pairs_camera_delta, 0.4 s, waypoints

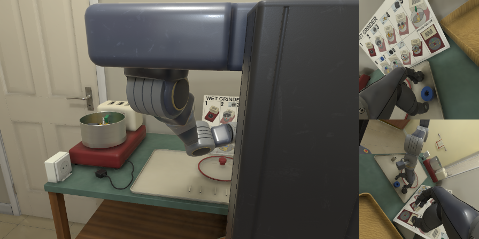R 523 -4 962, -5 80 60, -100 -1 -8, 30, tips 15 24 124, 24 69 125, 6 69 125, -10 40 66, -22 39 60. L 350 187 973, -2 94 33, 9 33 -94, 58, tips 15 -10 125, 24 -83 126, 6 -83 125, -10 -40 66, -22 -39 60. Base. Camera 542, 1 -95 -32

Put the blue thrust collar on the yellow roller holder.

R: position x=+1 y=+0 z=+0 rotation rx=+0.0 ry=+0.3 rz=+0.1 grip=-1 thumb thumb_x=+0 thumb_y=+0 thumb_z=+0 index index_x=+0 index_y=+1 index_z=+0 middle middle_x=+0 middle_y=+0 middle_z=+0 ring ring_x=+0 ring_y=+0 ring_z=+0 little little_x=+0 little_y=+0 little_z=+0 | L: position x=+0 y=+30 z=+9 rotation rx=-0.1 ry=-0.1 rz=+0.3 grip=-13 thumb thumb_x=+0 thumb_y=-7 thumb_z=+0 index index_x=+0 index_y=+8 index_z=+0 middle middle_x=+0 middle_y=+9 middle_z=+0 ring ring_x=+0 ring_y=+0 ring_z=+0 little little_x=+1 little_y=+0 little_z=+0 | base forward=+0 left=+1 turn_left=-0.1
